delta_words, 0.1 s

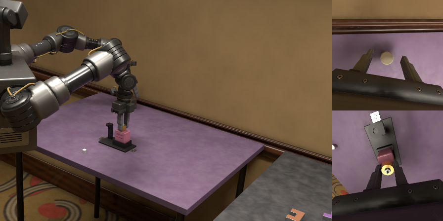R -116 810 1871, 0 100 0, 59 0 80, 28. L -105 819 2336, 34 89 31, 67 0 -74, 66. Base. Camera 908, 3 36 93, 100 -9 0

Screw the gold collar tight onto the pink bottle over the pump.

R right 0 ccw 1 close 8 L right 0 B500500500
